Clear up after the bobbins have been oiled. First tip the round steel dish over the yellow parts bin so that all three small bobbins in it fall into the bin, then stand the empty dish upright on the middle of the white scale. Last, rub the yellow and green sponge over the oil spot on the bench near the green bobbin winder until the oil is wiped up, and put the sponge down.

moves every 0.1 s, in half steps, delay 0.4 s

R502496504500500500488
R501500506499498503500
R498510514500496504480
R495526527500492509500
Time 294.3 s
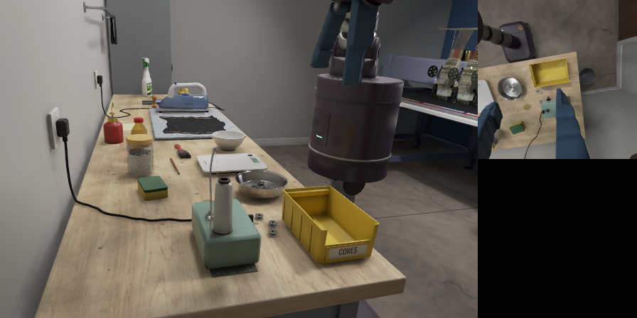C519 R555516420500600500528500404116e571421474

R491544542500488513485
R488558554500484518500
R483564561500482522485
R481572567501480524500
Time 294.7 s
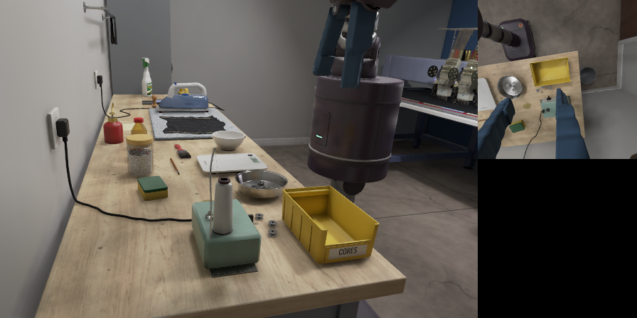C519 R554518421498600499530500405092e572420475

R484572568501480524486
R482574569501478526500
R484572568501480526486
R484574568501480526500
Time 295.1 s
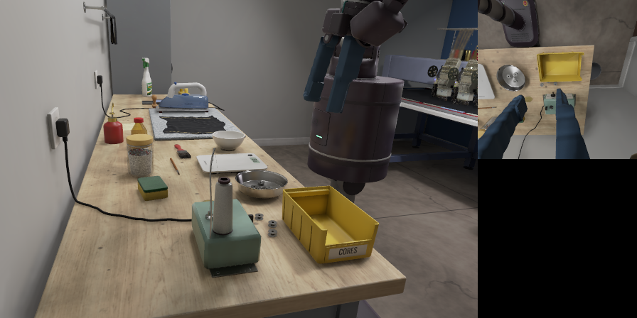C519 R551533433484599498542505409067e579420480

R482574569501480526486
R483574566501480524500
R485574565501478524495
R484572563501480524500
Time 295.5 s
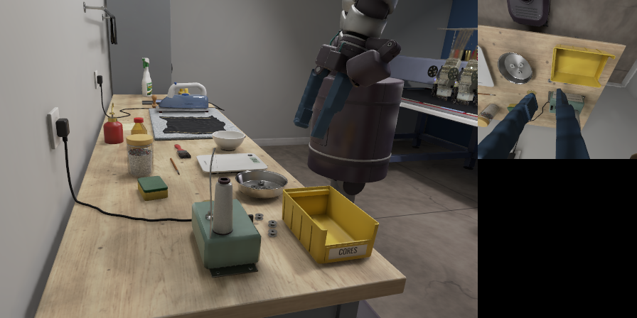C519 R547550447467594494554513417043e590428483

R481574562501482524500
R481566549500486518500
R484562536500490513500
R489546523499494507500
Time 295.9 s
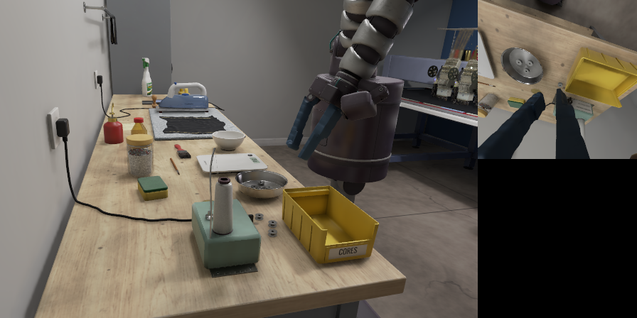C519 R543566459454588488563523426028e605445483

R494530512
R497516508
R500504504
hold
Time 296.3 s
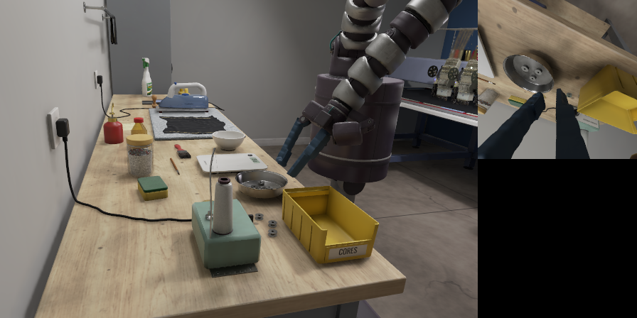C519 R538583471444581482567532433028e619471484

hold
hold
hold
R501498502501500502500
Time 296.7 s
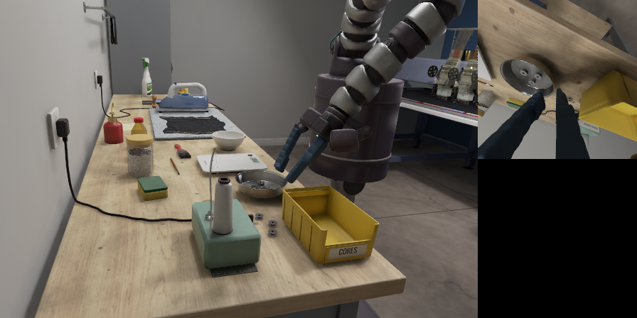C519 R538586472443580481568532434028e620478484

R500494504
hold
hold
R501498502
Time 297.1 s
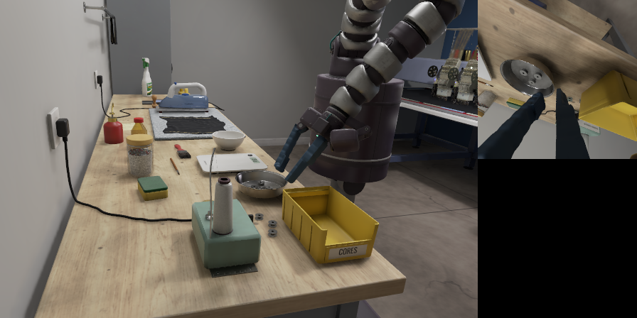C519 R538586472443580482567532434028e620477484

hold
R501498502
R499504503
R495510504
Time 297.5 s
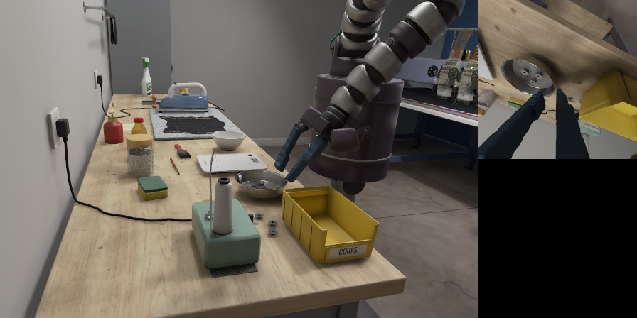C519 R538586472443580482567533434028e621477484

R492522506
R489532505
R488536508
R486534511e480530494
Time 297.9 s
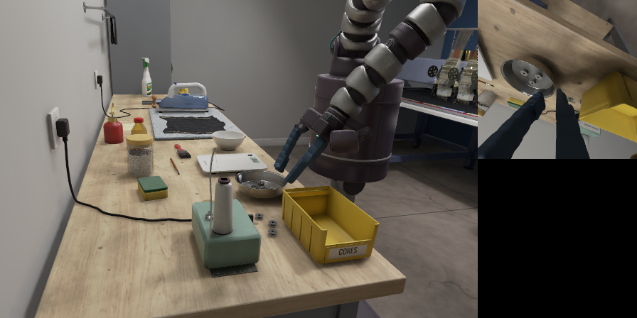C519 R537587472443580482567533434028e621478484

R486524511
R488516508
R495508507
R498504505e488502493
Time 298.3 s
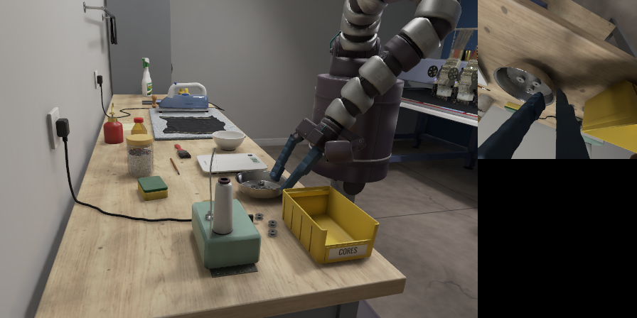C519 R535595473443580482567533434028e619486484

Re489498492
hold
hold
R501496502499500498472
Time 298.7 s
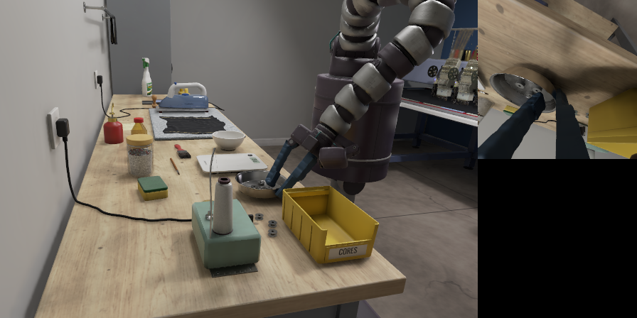C519 R532598474443580482567533434028e616490484

hold
hold
hold
hold
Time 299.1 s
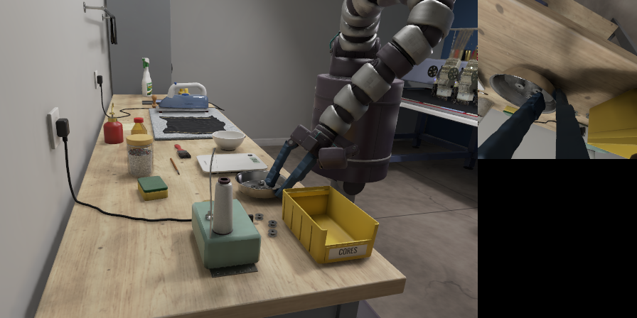C519 R532598474443580482567533434028e614490483

hold
hold
hold
R502490504
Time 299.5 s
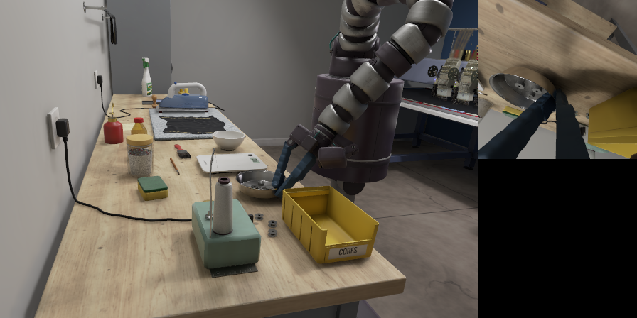C519 R532598474444581481568532434004e613489482

R503482501
R508466494498500501500
R515452481496500497500
R527440465492500493500
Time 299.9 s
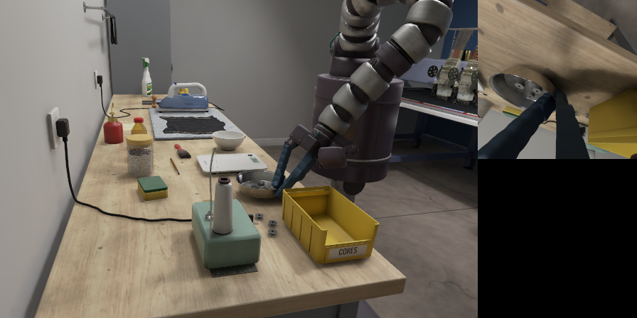C519 R532598474444581481568532434004e613489482

R536436450489500490500
R543434437486500489500
R547438431485498487500
R550440425484496485500
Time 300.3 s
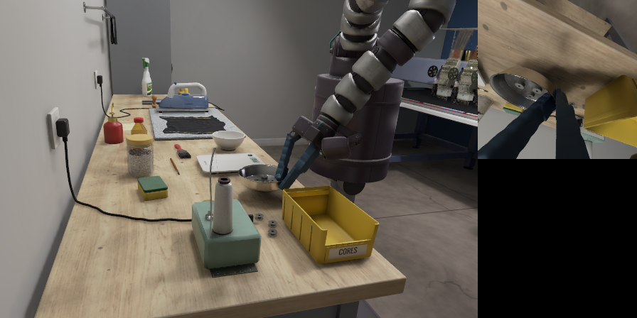C519 R534591471446581479568528433004e613482481

R551444422483498484500
R551452422483498484500
R553460421484498485500
R555468420484498485500
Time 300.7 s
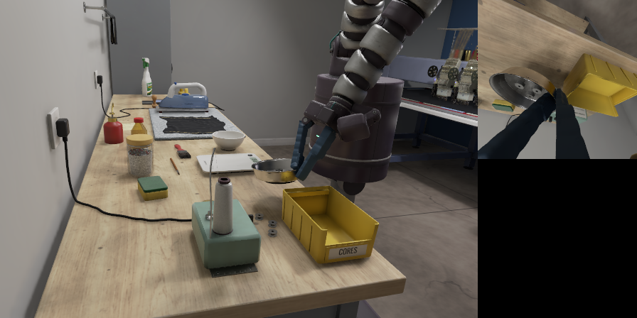C519 R544577458454584471570515430004e611463482

R557470415484496485500
R559470414483496484500
R559470414483498484500
R559468414483498484500
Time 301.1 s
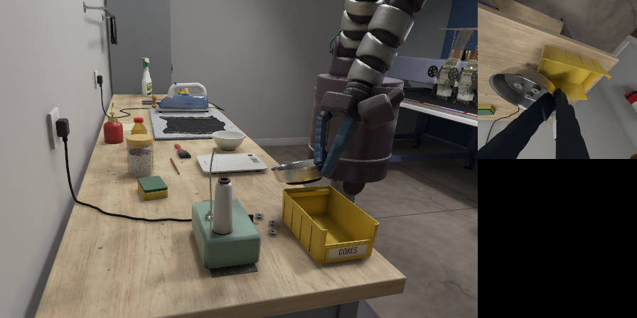C519 R555569440464585461571498430004e607449482

R558470417484498485500
R551472427485498487500
R545474436486496489500
R532480456489498492500
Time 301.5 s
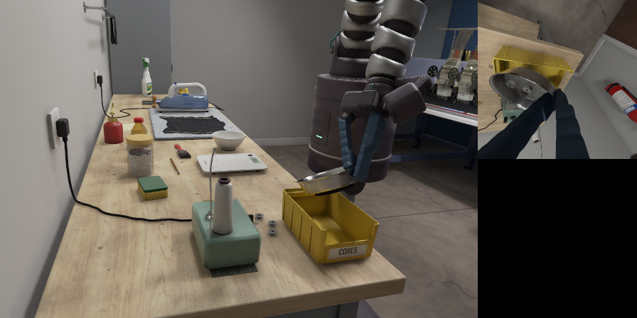C519 R568563421474583451570482431004e605445480

R517488476495498494500
R508490489
hold
hold
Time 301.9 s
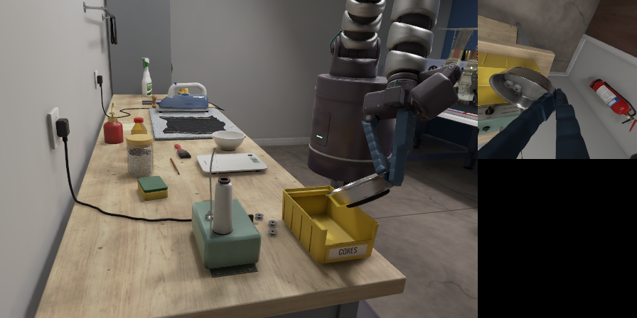C519 R578559406482580443568469434004e604443477

hold
R500492504497500499500
R495490507493500495500
R489486514489500487500
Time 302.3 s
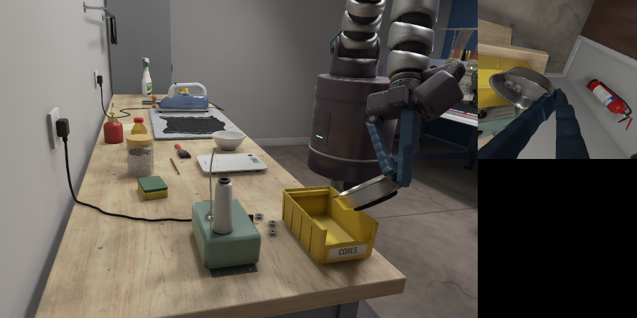C519 R580558404484580442568466435004e602443476

R484482521487500482500
R481478525482500477500
R477478526478498473500
R475480527475498472500e329536564
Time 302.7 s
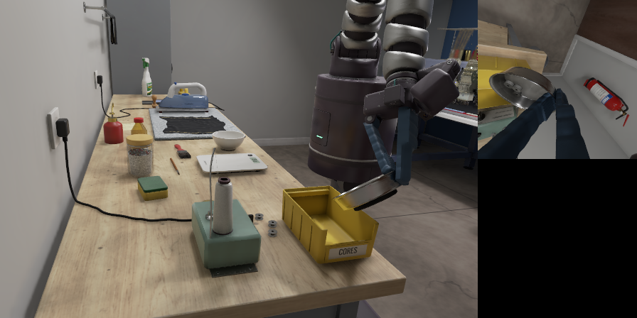C519 R579557404487577438567461437004e599442477

R474478528475496472500e332554574
R472480529475496470500e347566583
R468482531475498470500
R467484533474498473500
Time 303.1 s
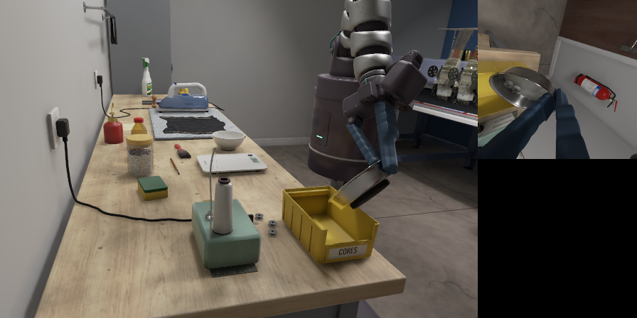C519 R574553409499568426558440445004e575443484

R468488535474498473500
R466492536474500473500
R464494535474500475500
R468500535477500475500
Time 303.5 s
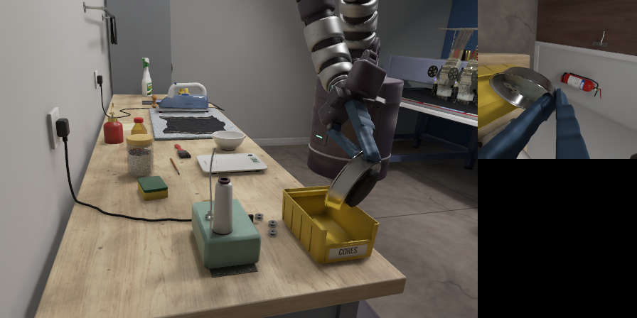C519 R567550415512551415543420458004e543456501

R467500533477500475500
R467500533477500475500
R470502534479500475500
R472502529481502478500
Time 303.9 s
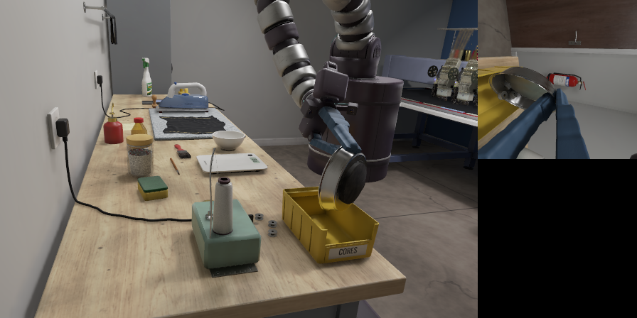C519 R560549422521528407525406477004e523475518

R478502524483504484500
R487500519489502487500
R493500512494500492500
R495496507
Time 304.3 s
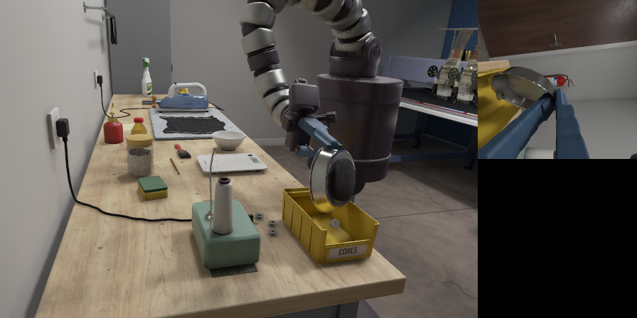C519 R553550429526508404507400494004e513490522

R499496503497502499500
hold
hold
hold
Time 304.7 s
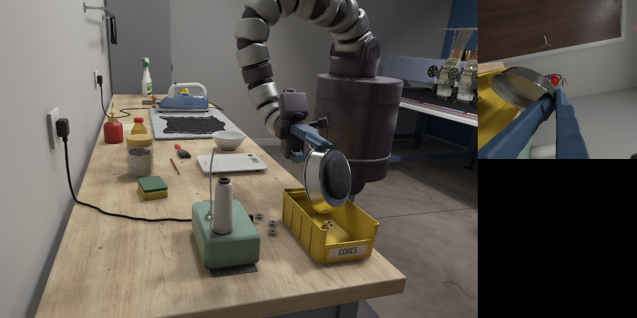C519 R550551432526499404499400501004e510500524

R504490500501500502500
R508486494505500506500
R515478486511500513500
R524470480517500516500
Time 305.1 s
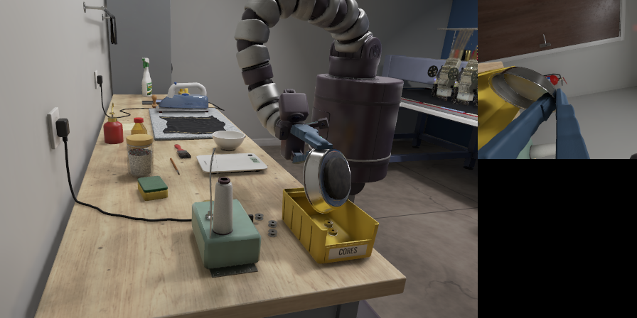C519 R550551432525498403499400502004e510501524

R533462475521500521500
R529460473523498525500
R519468480522500523500
R500476491524504522500
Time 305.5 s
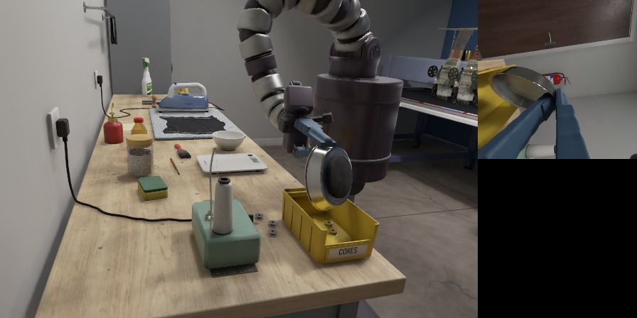C519 R552549430524507403506400494004e511494524

R482490509527506518500
R466504521527508516500
R452512525527510514500
R447516528529512515500e527444491
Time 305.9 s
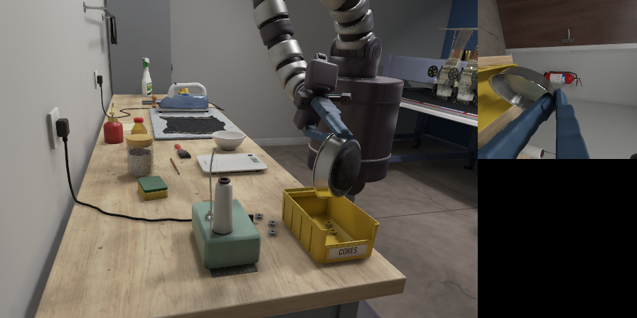C519 R557542424519530406523406475004e520472523

R445520533532514516500e537436476
R445518538529514515500e548430457
R440518546530514517500e552434455
R439522558532514516500
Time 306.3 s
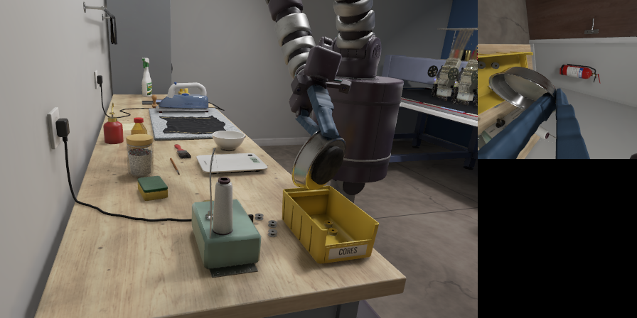C519 R548544428509552415532417453004e526456525

R440524573532516516500
R437524581530516517500
R438528588530514517500
R436530593532514516500
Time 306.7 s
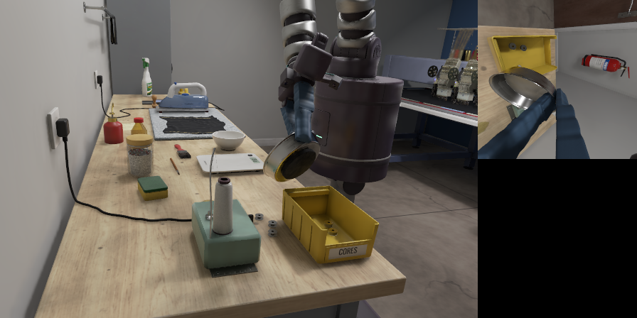C519 R536549437495570429535435433004e534442519

R436530597533514518500
R438528597533516518500
R444530596532516516500
R450532595532514516500
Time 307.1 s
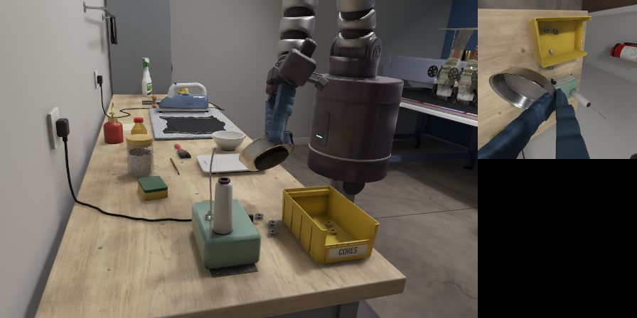C519 R523555454481582446534454418004e543434514

R457536600533514518500
R464536600531514518500
R468538600531514518500
R470540603532514516500
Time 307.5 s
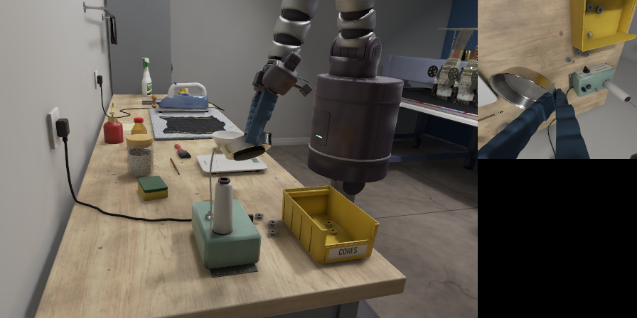C519 R510563475468589468529478407004e549434507

R473540600530512517500
R473540600530512517500
R476540589527512516500
R480544578524510513500
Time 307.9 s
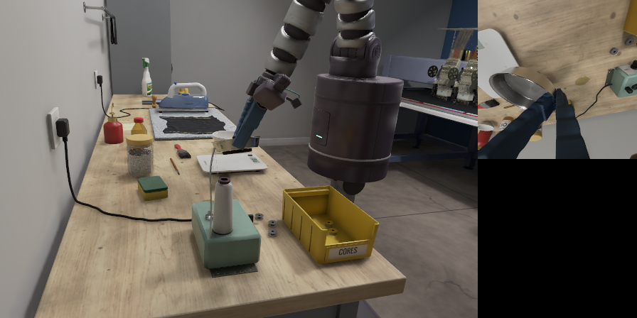C519 R502572496457590492521502402004e558445497

R487548560518506509500
R490548540512504507500
R499542521508502503500
R504534505
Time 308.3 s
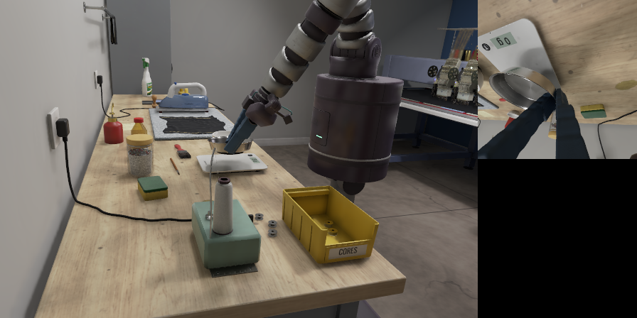C519 R496582516448584514512523403004e565464489

R504520500
R504510503500500500522
hold
hold
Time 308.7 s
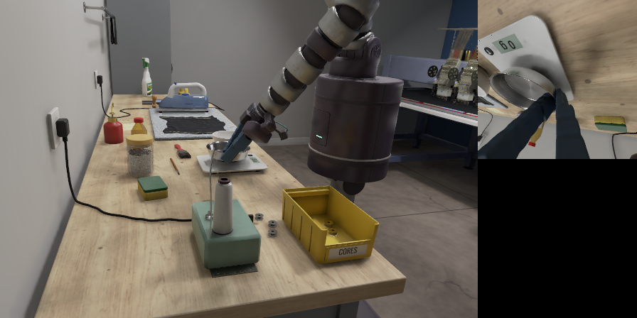C519 R494592524445580522507531405004e569481487

hold
hold
R501498502
hold
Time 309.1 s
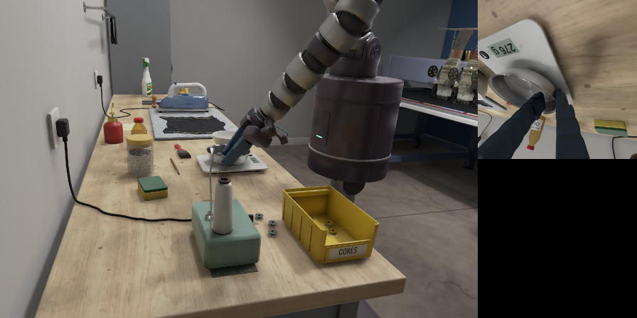C519 R494594523445580522507531405028e569485487

hold
hold
R504490498500500500509
R505480493500498500524
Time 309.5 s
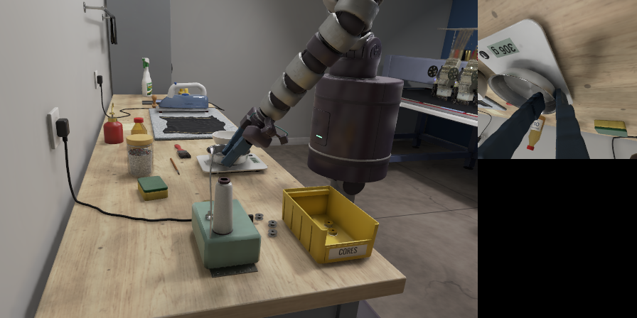C519 R494594523445581522508531405028e569485487

R505466482
R501456471498498501529
R487456455494494501500
R471462445490490503523
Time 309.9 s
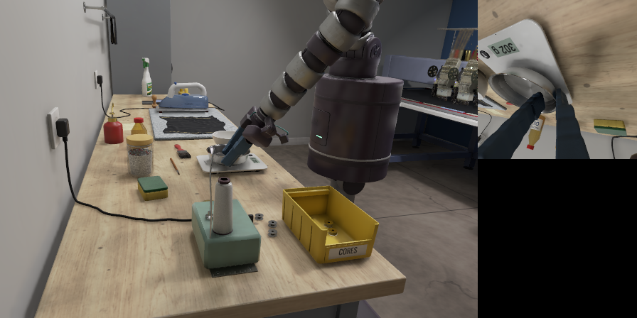C519 R494594523445581522508531405028e569484486

R454478436487486504500
R440488427483482506524
R434492423481480507500
R434494418479476508521e452508516
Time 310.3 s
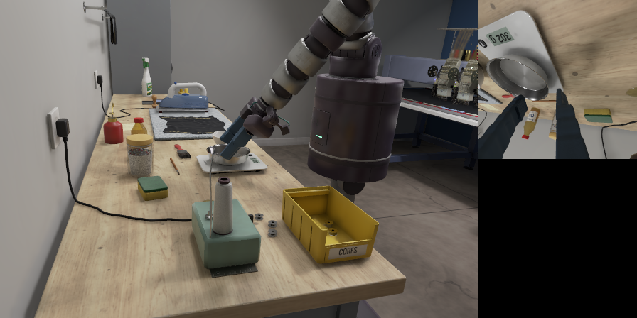C519 R493585514444581517511528405072e570475486

R435496420478476509500e442504517
R432496419478478509500e426506522
R432496419479478508500e421506525
R437502424481478507500
